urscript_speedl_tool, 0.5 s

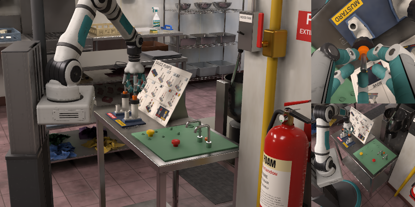R -106 579 2217, 0 100 0, 90 0 43, 30, tips 0 -23 146, 22 -7 146, 13 18 145, -13 18 146, -22 -7 146. Base. Camera 756, 0 28 96, 100 0 0

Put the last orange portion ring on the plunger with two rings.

speedl(in_tool([-0.168, 0.080, -0.080, 0.02, -0.01, 0.19]), a=5)
rq_move(203)
set_thumb([0.000, 0.000, 0.000])
set_index([0.002, -0.001, 0.002])
set_middle([0.002, 0.001, 0.002])
set_ring([0.000, 0.000, 0.000])
set_little([0.000, 0.000, 0.000])
set_base([0.000, 0.000, 0.000])
